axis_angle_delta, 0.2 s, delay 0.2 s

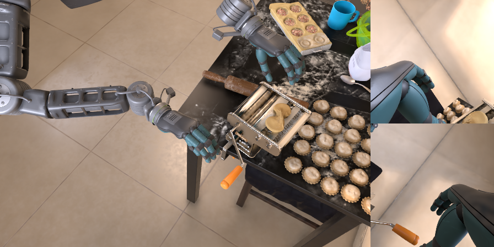R 677 -119 156, 77 10 -64, 63 10 77, 70, tips 15 4 124, 21 89 125, 4 89 125, -13 90 121. L 668 145 240, 60 2 -80, -80 -4 -60, 66, tips 15 -6 125, 21 -87 125, 4 -87 125, -13 -88 122. Base. Camera 940 -398 886, -42 34 -84, 63 78 0

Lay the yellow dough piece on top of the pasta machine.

right position: 0.0 0.0 0.0; gripper: 7.0; thumb: 0.0 0.0 0.0; index: 0.0 0.0 0.0; middle: 0.0 0.0 0.0; ring: 0.0 0.0 0.0
left position: -1.4 0.5 0.7; rotation: 0.06 -1.00 0.01 5.0; gripper: 6.6; thumb: 0.0 0.0 0.0; index: 0.0 0.0 0.0; ring: 0.0 0.0 0.0
